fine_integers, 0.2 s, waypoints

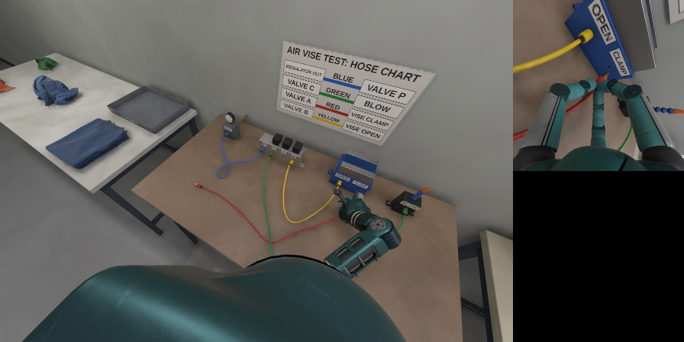R 594 -121 57, 86 -2 -51, 24 -87 43, 4, tips 0 -13 153, 6 3 150, -10 6 152. Base. Camera 94 37 711, 52 30 -80, 51 -86 0
59415,-12060,5702,24416,6321,13738,378,0,-1277,15279,568,328,15012,-974,562,15243,0,0,0

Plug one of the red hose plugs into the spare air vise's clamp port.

60265,-12018,5800,24768,7041,13452,0,0,-920,15131,547,273,15030,-473,262,14963,6,0,3
